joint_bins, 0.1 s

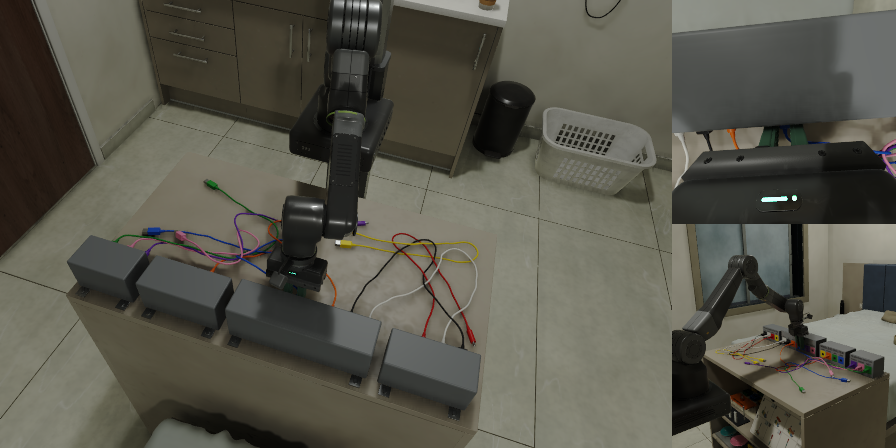R joints -15 58 62 -3 52 16, 714 98 894, 14 0 -99, 1 -100 0, 14. Torso joints 487. Base. Camera 1232 286 1739, -66 -15 -74, -30 95 7

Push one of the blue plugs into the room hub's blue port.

128 126 132 128 126 129 0 128 128 128 128
